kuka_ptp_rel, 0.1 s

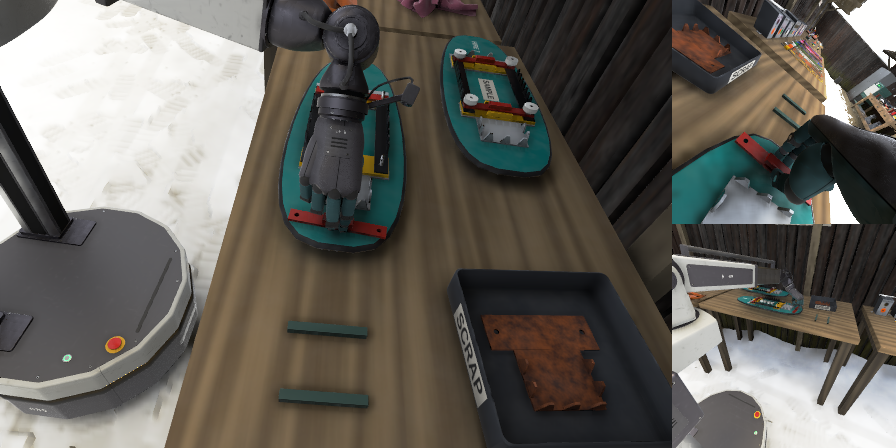R joints 10 82 184 -37 -78 86, 713 -223 904, -1 0 -100, 1 -100 0, 10, tips 16 36 121, 24 62 122, 7 60 122, -9 30 74, -16 31 65. Torso joints 692. Base. Camera 705 -640 1338, 1 68 -73, 99 10 10

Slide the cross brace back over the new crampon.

PTP_REL {A1 0.04, A2 0.29, A3 0.0, A4 0.04, A5 -0.21, A6 -0.21}
GRIP(0.0)
SET_ring({ring_x 0.1, ring_y -0.3, ring_z -0.9})
SET_little({little_x 0.4, little_y -0.7, little_z -1.2})
